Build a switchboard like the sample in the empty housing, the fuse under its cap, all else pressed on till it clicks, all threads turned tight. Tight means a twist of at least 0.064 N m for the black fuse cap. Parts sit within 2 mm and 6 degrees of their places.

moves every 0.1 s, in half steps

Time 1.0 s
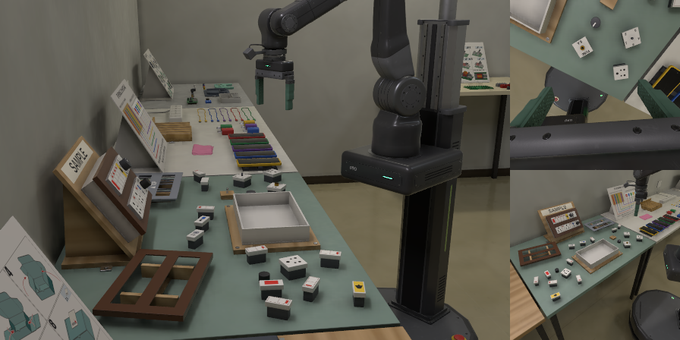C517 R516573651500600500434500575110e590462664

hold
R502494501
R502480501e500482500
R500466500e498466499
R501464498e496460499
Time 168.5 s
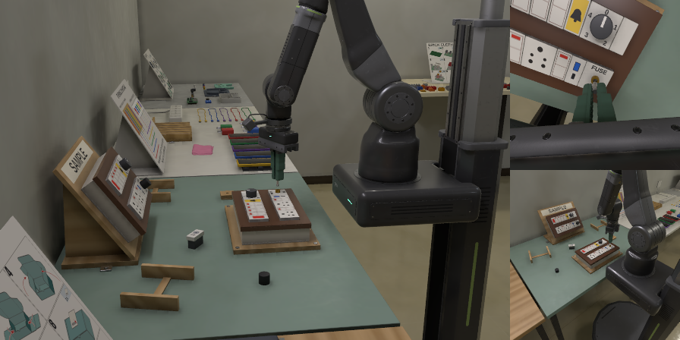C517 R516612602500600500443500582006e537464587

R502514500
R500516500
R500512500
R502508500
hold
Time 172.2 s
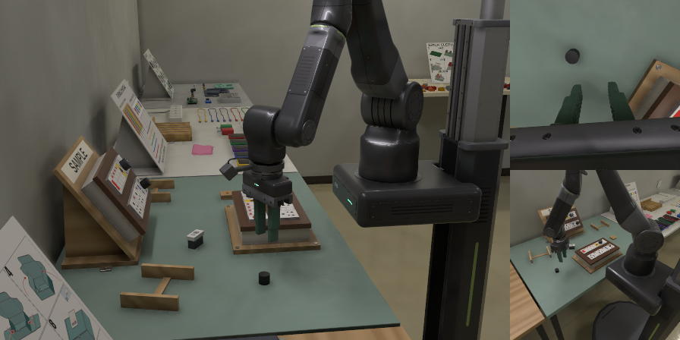C517 R508617521500600500443500582034e543477537

R493552439
R498538469498500500503
R499518490
hold
hold
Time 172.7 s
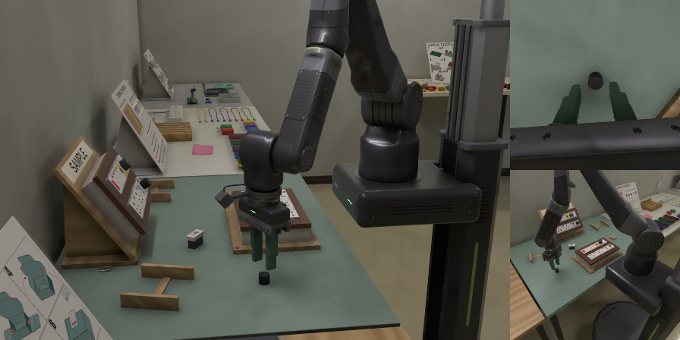C517 R506627509500600500443500582037e540485529

R502498502
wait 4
R502498504
hold
hold
R502498502
hold
R502500502
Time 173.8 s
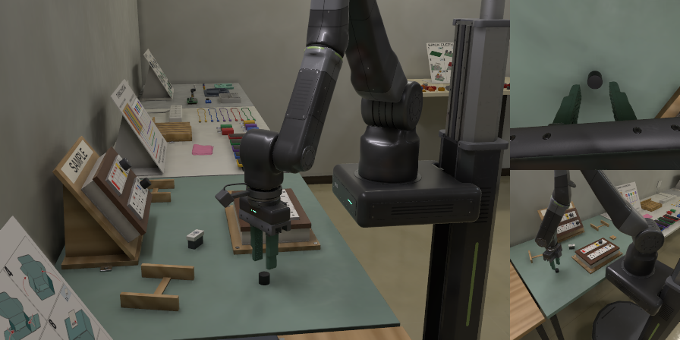C517 R506627509500600500443500582037e540484529

R502516502
R502534502
R500540500
R500534500500500500463
R502520502
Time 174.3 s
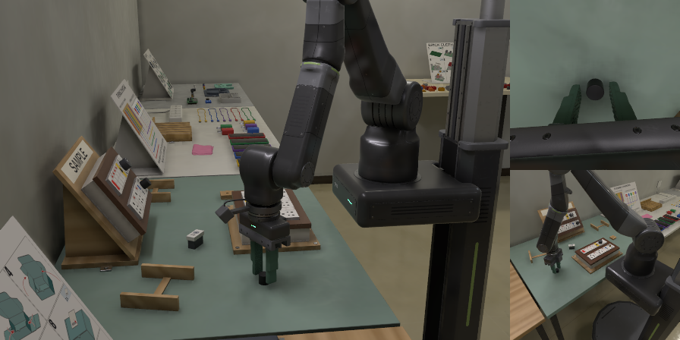C517 R506635509500600500443500582037e537490525

hold
hold
hold
hold
R500494502
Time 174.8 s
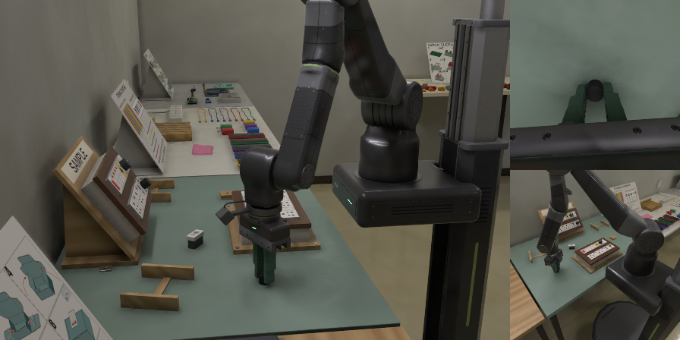C517 R506636509500600500443500582022e537491524

R500474502
R502448502
R503416504500498500500
R504396515500490500500
R506410553500462500500
